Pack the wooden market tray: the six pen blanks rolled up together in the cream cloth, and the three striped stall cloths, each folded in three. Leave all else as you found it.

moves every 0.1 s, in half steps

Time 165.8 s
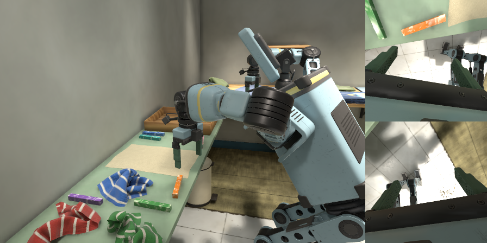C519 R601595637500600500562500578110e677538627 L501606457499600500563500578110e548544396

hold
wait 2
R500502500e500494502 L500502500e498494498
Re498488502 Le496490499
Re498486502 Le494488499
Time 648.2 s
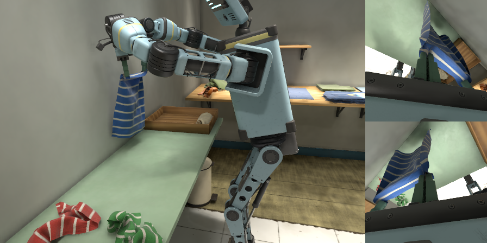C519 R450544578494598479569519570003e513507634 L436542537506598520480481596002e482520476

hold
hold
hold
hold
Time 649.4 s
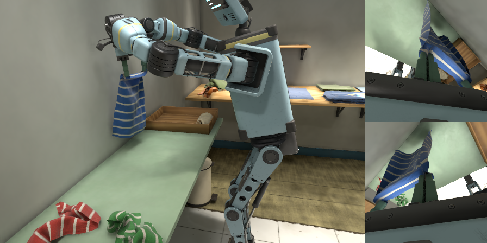C519 R450544578494598479569519570003e513507634 L436542537506598520480481596002e482520476

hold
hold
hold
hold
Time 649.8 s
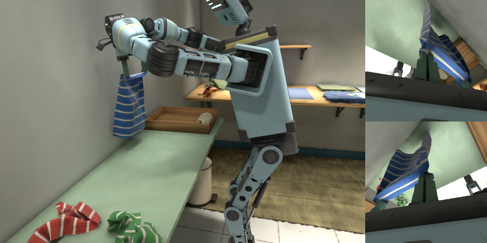C519 R450544578494598479569519570003e513507634 L436542537506598520480481596002e482520476

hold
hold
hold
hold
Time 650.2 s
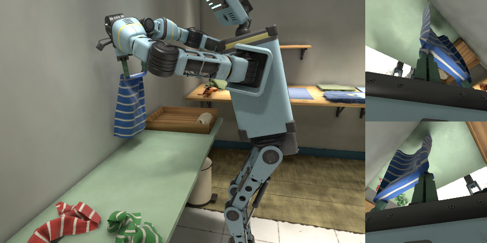C519 R450544578494598479569519570003e513507634 L436542537506598520480481596002e482520476

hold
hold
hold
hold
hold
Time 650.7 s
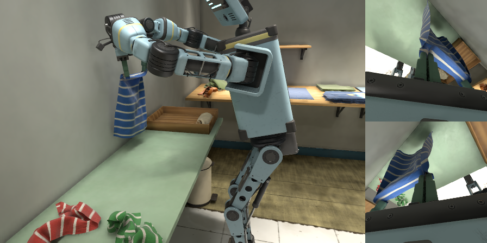C519 R450544578494598479569519570003e513507634 L436542537506598520480481596002e482520476

R501512504 L500514502
R503528505 L503528505
R506542507 L506542507
R508550507e498516529 L510550508
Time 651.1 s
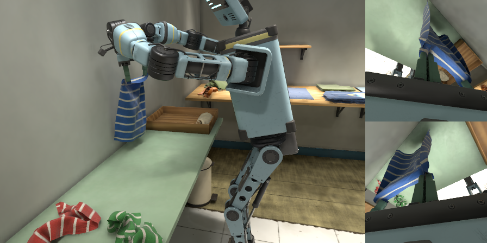C519 R451550579494598480569519570003e513510637 L437549538506598520480482596002e482523475

R516554507e499516533 L516554507
R522550506500498498500e499518533 L522552506500500498500
R528546504499498496500 L528548504499502496500e506518482
R533548503499498496500 L533550501e508516480
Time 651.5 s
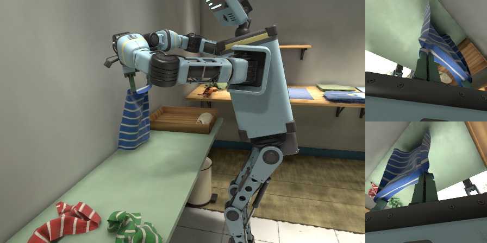C519 R456562580496598479569518570003e513514644 L443560540508598519480483596002e483528471

R533544501499498496500 L535544501499502496500
R535548501499498496500 L535546501499504496500
R537546500499496496500 L535546499499504496500
R537542500499496496500 L536544496499502494500
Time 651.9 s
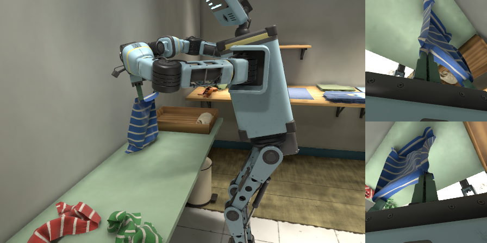C519 R463572580499598478567517572003e513518651 L450570540511598518482484597002e485533467

R538544498499498494500 L540544496499502494500
R540544496499498494500 L540542496499502496500
R540542494499496494500 L540540494499504496500
R540540496499496496500e503512514 L540542494497504495500
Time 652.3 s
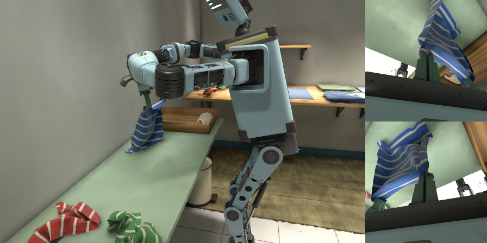C519 R472582579503597477566515573003e513523655 L459580539515597517484485598002e487537463

R540540496499498496500 L540542494497502495500
R540540496499498494500 L540542494499502496500
R540542496499496494500 L541542493499504496500
R540542496499496494500 L541542493499504494500
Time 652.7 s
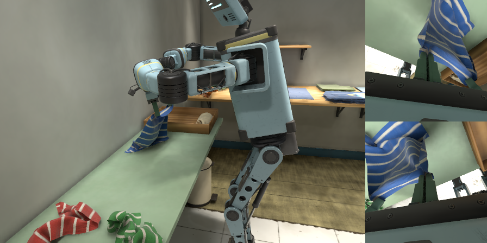C519 R481591578507597477565513575003e514527657 L468589537518597515486487598002e490541459

R540542494499498494500 L540542494497502495500
R540540494499498496500 L538540494497502497500
R530530498500498498500 L530530496499502496500e507504492
R520522500500498498500 L522520497499502496500
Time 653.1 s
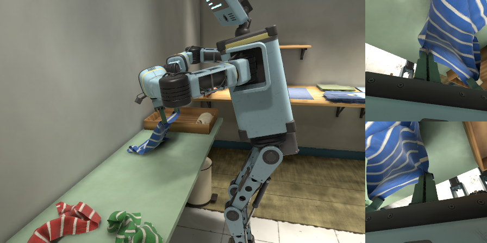C519 R489599577510597476564512576003e514532659 L476597536522597514487489598002e492543457

R510512500500498498500 L512510498
hold
hold
hold
hold
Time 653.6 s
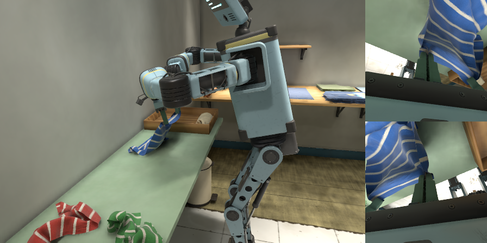C519 R489600577511596476564512576003e514533659 L477598536522597514487489599002e492543457

R512508498502498498500 L510508500500502500500
R523518495500496498500 L522518497500504498500
R535528493499496496500e500508500 L535528493499506496500
R543534491499494496500 L543534491499506496500
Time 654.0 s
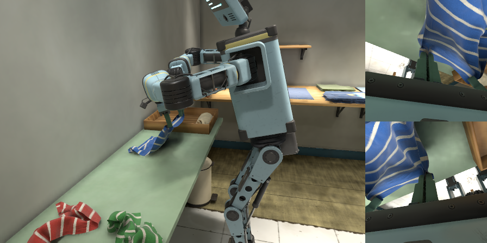C519 R495604576514596476562510578003e514534659 L482603535524596512490490599002e493545456

R547536490499492496500 L547536490499506496500
R547536492497492497500 L547536490499508496500
R545536492497494497500 L545536492501508496500
R547536492499494496500 L547536492501508496500
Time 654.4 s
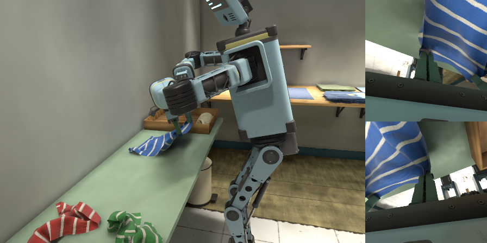C519 R506613574517595476558510581003e514539659 L493611533528595511495490599002e496548453

R545536490499492496500 L545534490499508496500
R545536488497492495500 L545536488499508494500
R545536488497492495500 L547538488499508494500
R545538488499492494500e498522488 L545536490499508494500
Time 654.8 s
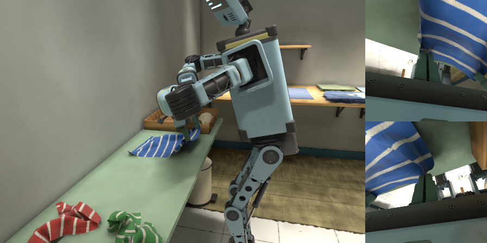C519 R516621571522594475553509584003e514545658 L503619531532594508501491600002e498552452

R545538488498492492500 L545536490498508492500
R545538488498490492500 L545538488498508492500e502512502
R545536488497490495500 L545538488499510494500
R543536489497492495500 L543536489499510494500
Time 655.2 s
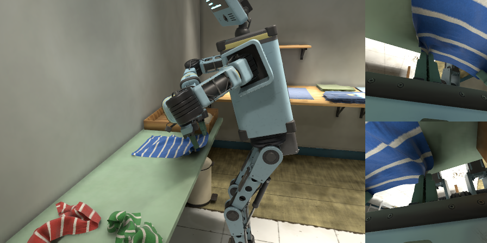C519 R526629569529593476547508588003e514551655 L513628528538593505508492599002e499555452

R535528491499494494500 L535528491499506494500
R523520493499496496500 L523518493499504496500
R512510498 L512510498
hold
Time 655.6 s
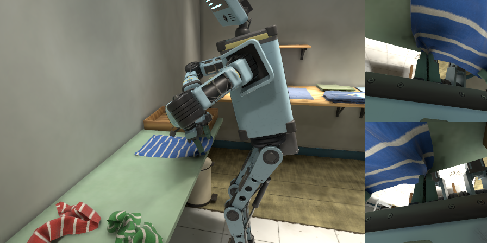C519 R530633567532592476545508589003e515556653 L517631527540592503510492599002e500558452

hold
hold
R500504500500498502540 L500502498500500502540
R500506500501498504540 L500506500501500504540
R500508498501500506540 L500508500501500506532
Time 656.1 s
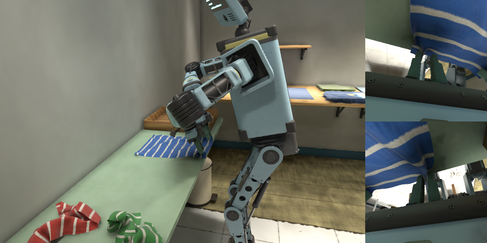C519 R530634568531592476545508589016e515556653 L517632527539592503510492599026e500558452

R500508500501500506528 L500508500501500506500
R500508500501500506500 L500508500501500506500
R500506500501500506500 L500506500503500505500
L500504500
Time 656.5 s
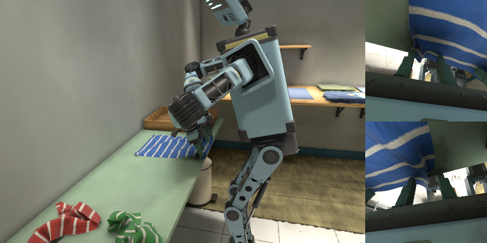C519 R530635567526594477544509589044e514556652 L517634527534594505511491599043e501559451

hold
hold
hold
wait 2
R499484504503494505500 L495484495501506506500
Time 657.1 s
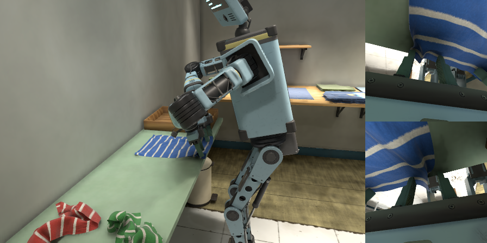C519 R530635567526594477544509589044e514556652 L517634527534594505511491599043e501559451

R496466511504486511500e489460496 L490466490502514512500
R493454514504480518500e489446496 L485452487505520515500
R489452517504474520500e491446496 L481450488506526517500
R479464517505468515500e493456495 L470464492503530516500
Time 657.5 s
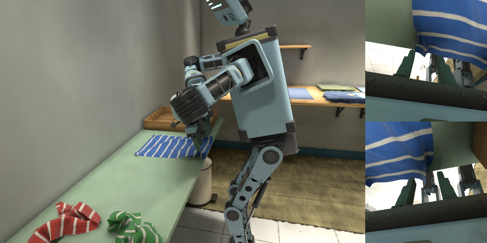C519 R528626570517597484529511595044e512545651 L514624525524597504526489596043e503553448

R469484517504466509500e495470495 L460484496502534512500
R463492516504466509500 L457492499502536510500
R461492517504466509500 L457492499502534510500
R462492514504466509500 L457492499502534510500
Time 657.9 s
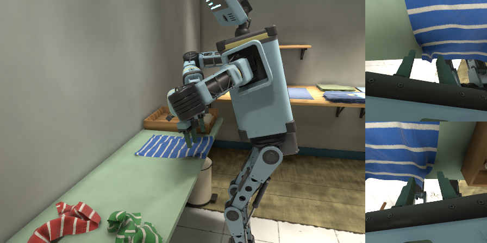C519 R520623574513599491503509600044e511540650 L505621524516599501551491585043e501551449

R462494514504466509500 L457494499502534510500
R461494517504466511500 L457494499502534512500
R461494517502466512500 L455492501502534512500
R460492515502466510500 L455492501502534510500
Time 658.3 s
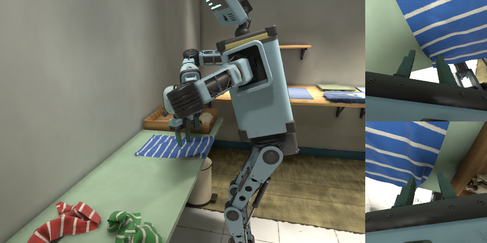C519 R512621577507600496476505597044e511536650 L495620524508600499572495569043e500549450

R463492516504466509500 L457494501502534510500
R462494514504466509500e500480498 L457494501502534510500e493488504
R462498512504466507500e500484498 L458498503502534508500e493488506
R464504512501466506500e500496500 L460504504501534506500
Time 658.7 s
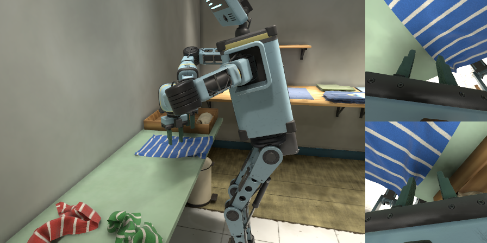C519 R503620581501600500451501587044e511533650 L486618524501600499588499547043e498547451

R463510510500464502500e500504502 L464510506500536502500
R465512509500464500500e500508500 L465512507500536500500
R465510507500466500500 L463510508500536500500
R465512507500464500500 L465512507500536500500
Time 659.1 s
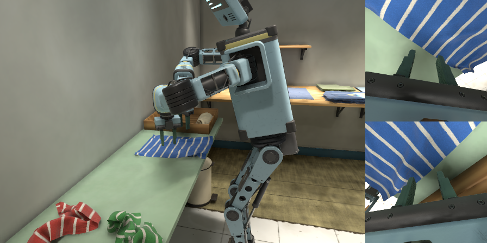C519 R495622583501600500429500571044e511534650 L478621526500600499598500521043e495548454

R465512507498464500500 L465512507500534500500
R463512508498464502500 L462512506500534500500
R463512510500464502500 L462512506500536502500
R465512509500464500500 L465512507500536502500
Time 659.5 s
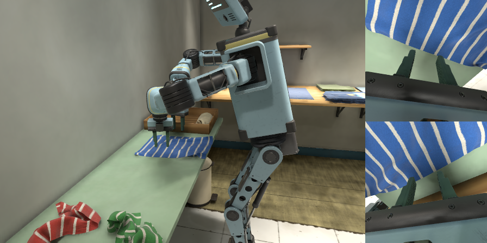C519 R488625585500600500413500548044e511537650 L470623527500600499600500494043e493549457

R467512507500466500500 L467512507500534500500
R473508506500472502500e498502492 L473508506500528500500
R482506504500482500500 L480506504500518500500
R490502502500492500500 L490502502500508500500
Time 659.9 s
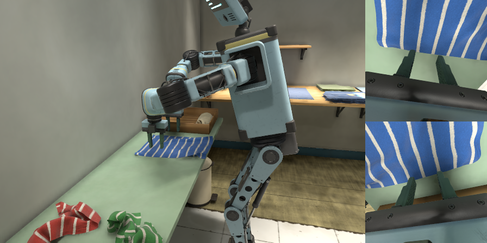C519 R482627586501600500404500529044e511538649 L463625529500600499596500473043e491549460

L498502500
hold
hold
R494520501 L502520502
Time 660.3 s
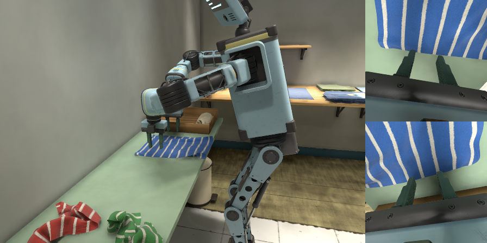C519 R481627587500600500404500528044e511539649 L463626529500600499596500472043e490549460

R489538504 L505540503
R492548502 L503548503e494514511
R496540501 L500540502
R500524500 L500524500
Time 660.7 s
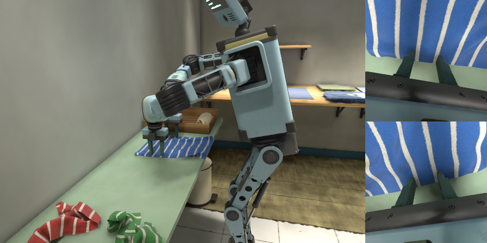C519 R480637587501600500404500528044e511545647 L464635529500600499596500473043e490552463

R500508500
L500500500
L500500500500502500500
hold
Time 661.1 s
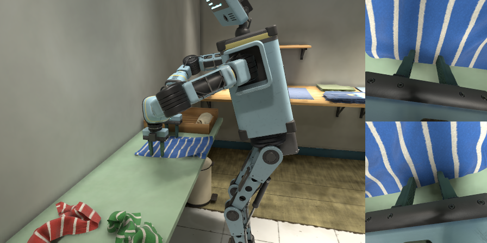C519 R480637587500600501404500528044e511545647 L464636529500600499596500472043e490553463

hold
hold
R500504500 L500504500
L500506500
R500506500 L500508500
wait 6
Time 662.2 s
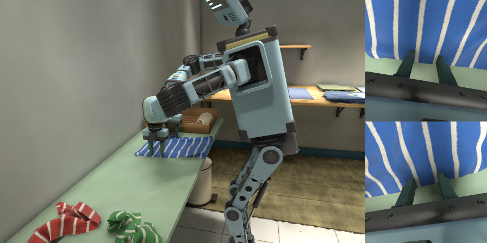C519 R480637587500600501404500528044e511545646 L464636529499600499596500472043e490553463

L500506500500500500500
R500504500
R500504500500500500500
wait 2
R500504500500498500490 L500506500500500500490
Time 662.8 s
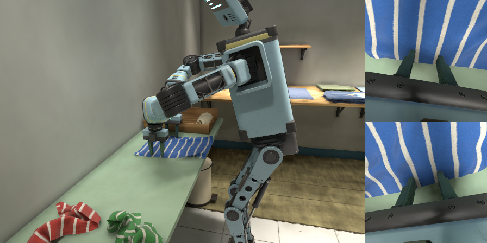C519 R480637587500600501404499528044e511545647 L464636529499600499596500472043e490553463

R500506500500500500490 L500506500500500500490
R500506500500500500490 L500506500500500500490
R500506502500500500490 L500506500500500500490
R500506502500500500490 L500508500500500500490
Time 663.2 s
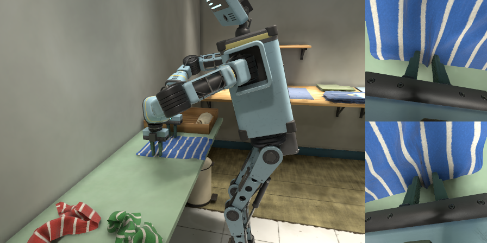C519 R480637587500600501404499528025e511545647 L464636529499600499596501472024e490553463

R500506502500500500490 L500508500500500500490
R498506502500500500490 L500508498500500500490
R498506502500500500492 L500508498500500500493
R500506502500500500495 L500506498500500500494
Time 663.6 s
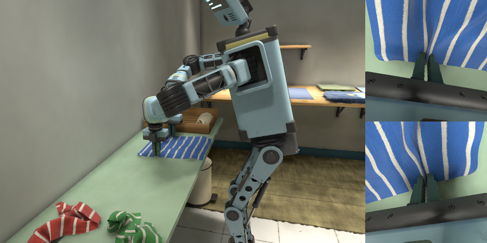C519 R480637587499600500404499528006e511545647 L464636529499600500596501472007e490553463

hold
L500508500
hold
hold
hold
hold
R498508500
hold
R498506502
hold
hold
L500506500
hold
hold
L500508500
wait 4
R498508502
hold
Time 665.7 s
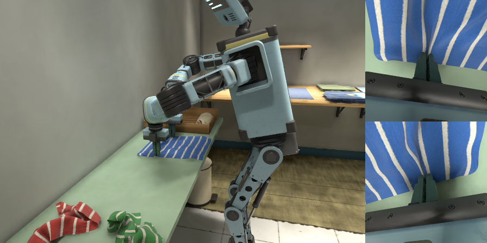C519 R480637587499600500404499528003e511545647 L464636529499600500596501472003e490553462

R498506502
hold
hold
hold
hold
hold
hold
R498508502
hold
R498506502
hold
hold
hold
hold
hold
hold
R498508502
hold
R498506502
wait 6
R498508502
hold
R498506502
hold
hold
L500506500
R498504502 L500504500
R498502502 L498502500
R498500502 L498500500500498500495
R498498500
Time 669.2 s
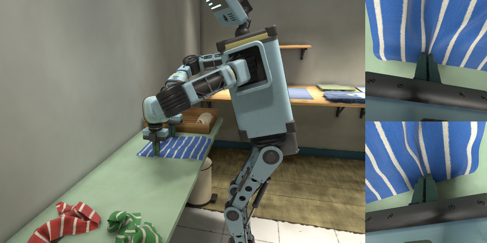C519 R480637587499600501404499528003e511545647 L464636529499600499596501472002e490553462

L500498500
R500498500
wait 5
L502502500
hold
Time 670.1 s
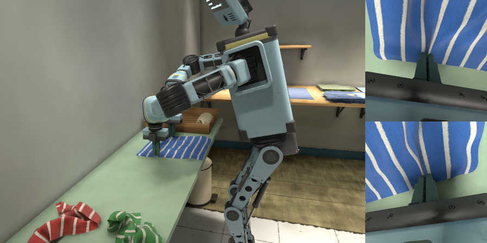C519 R480636587499600501404499528003e511545647 L464635529499600500596501472002e490553462

hold
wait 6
R500502500500500500506
R500504500
hold
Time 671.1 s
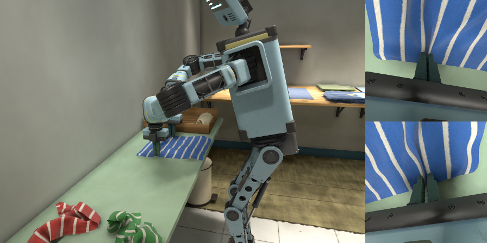C519 R480637587499600501404499528007e511545647 L464636529499600499596501472002e490553462

R500504500500500498497
hold
R500502500500500500506
hold
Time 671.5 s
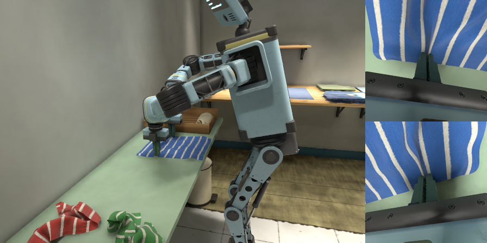C519 R480637587500600500404500528007e511546647 L464636529499600499596501472002e490553462

hold
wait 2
R500502500500500500495
hold
hold
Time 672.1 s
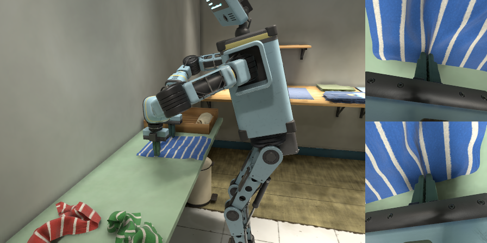C519 R480637587500600500404500528002e511546647 L464636529499600499596501472002e490553462

hold
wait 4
R502486500 L500484500
R504466501 L498464502500500498500
R504444501 L498444502502500498500
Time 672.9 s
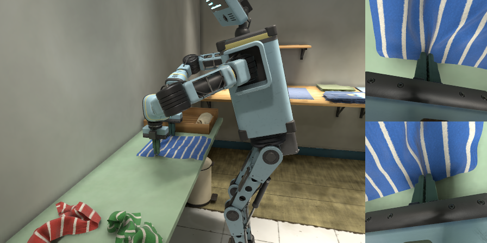C519 R480633587500600500404500528002e511543648 L464632529499600500596501472002e490552462

R508434500500500498500 L502432502
R508428500e501452514 L504428501
R507428503e503448514 L507428503500500498500
R509428502 L507428505
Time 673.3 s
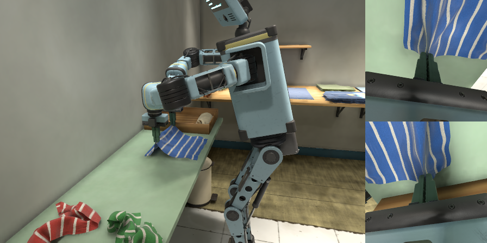C519 R481618587500600500404500528002e512533652 L465616530500600500596500472002e491546459

R509428504 L509430504
R509428504 L509430502
R509428504 L509428502e500466498
R509430504 L507428503
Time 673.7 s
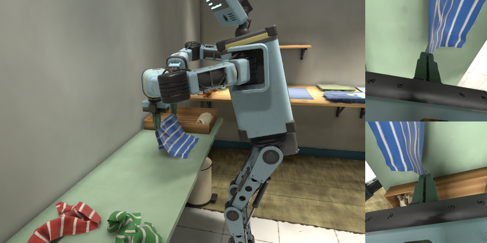C519 R483601588500600500404500528002e513524655 L467600531500600501596500472002e491539458

R507428505e510454510 L507428505
R507432513 L507434513
R505434523 L505436523
R501438535 L503438534
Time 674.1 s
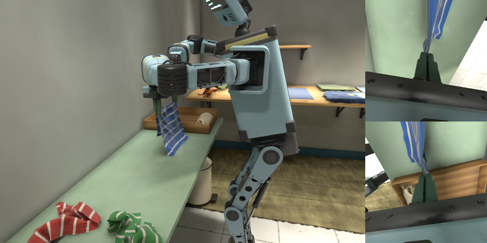C519 R485586591500600500404500528002e516515659 L468585533500600501596500472002e489534459

R501442543502500500500 L501440543
R501444545 L499442545e477466544
R501442545 L501442545
R501444545 L501444545
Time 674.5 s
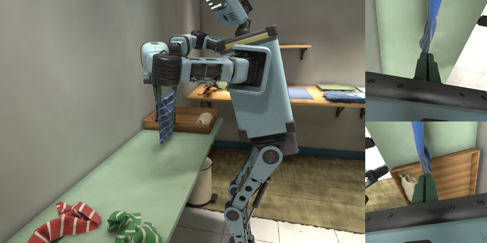C519 R485573600500600500404500528002e522509667 L468571543501600500596500472002e484527468

R502448547e529472533 L502448547
R501458551 L501458551
R502470559 L504470558
R506484566 L506484566
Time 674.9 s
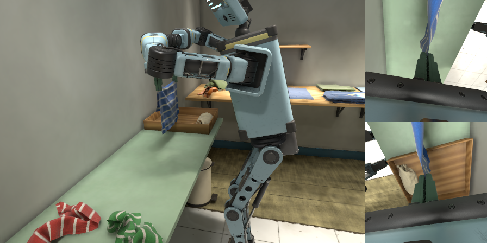C519 R486563612501600500404500528002e529505675 L469562554501600501596499472002e480522480

R507494572 L507494572e482484567
R507498572 L508500574
R507498572e540506545 L509498572500500502500
R507498572e544504544 L509498572
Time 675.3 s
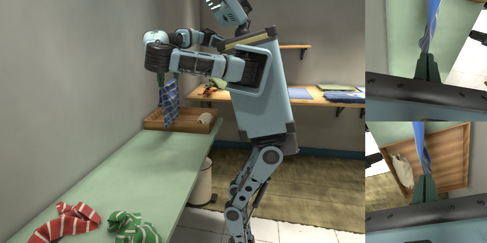C519 R488562628501600500404501528002e537507686 L471561571501600500596499472002e476519495

R507498572e541508540 L507498572
R507500572e541512538 L507500572
R508496574e542510536 L508498574
R507496572e544508534 L508496574
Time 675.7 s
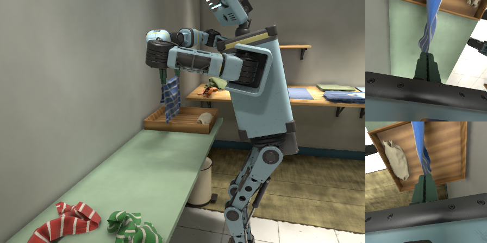C519 R489562644501600500404501528002e547509695 L472560587500600500596500472002e476517511

R507500572 L509500572
R507498572 L509500572
R509504572 L509506572
R509510572 L509510572
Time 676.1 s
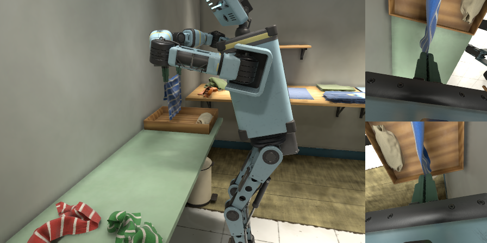C519 R491562660501600500404501528002e556513701 L474561603501600500596499472002e478518527

R509514572 L511514569
R508518568e537516521 L510518567
R509524561e534512517 L509524561e522506563
R507538541 L507540541e515514540
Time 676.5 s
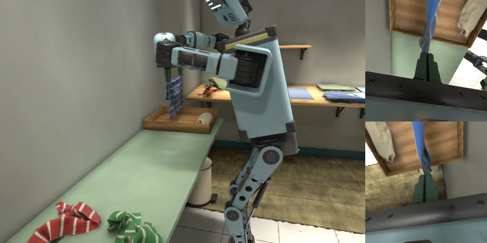C519 R494566675501600500404501528002e564516706 L477565618501600500596499472002e482520542

R502552520 L505550522e504524518
R499550504 L501550506e497526505
R498538500 L500538500
R500516500500500502500 L500516500
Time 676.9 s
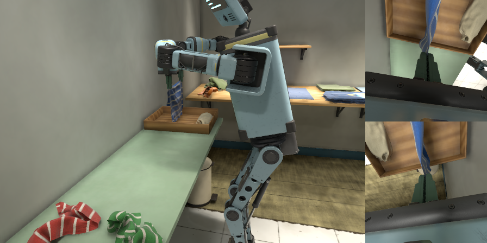C519 R494576678501600500404501528002e565520707 L477575621500600500596500472002e482524544

hold
R500500500 L500500500
hold
hold
